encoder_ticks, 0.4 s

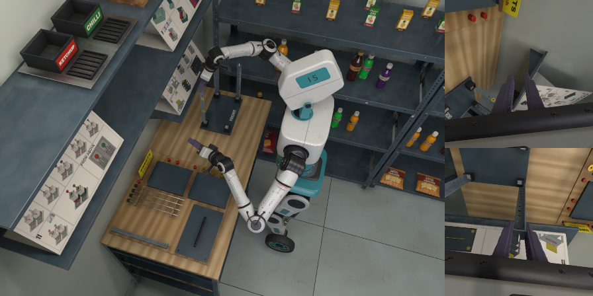R joints 117 15 -91 63 -84 93 -130, 603 -90 344, 34 1 -94, 2 100 2, 24. L joints 20 47 -10 129 -131 53 138, 554 185 247, 83 -48 -29, 50 39 78, 22. Torso joints 391. Base. Camera 89 1102 1727, 18 -52 -83, -95 -31 -1
3382,2220,1008,2768,1098,3109,566,24,2276,2579,1930,3512,556,2651,3620,22,391,0,0,2048

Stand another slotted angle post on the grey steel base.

3374,2232,1006,2788,1091,3099,544,0,2275,2579,1930,3513,555,2651,3620,22,391,0,0,2048
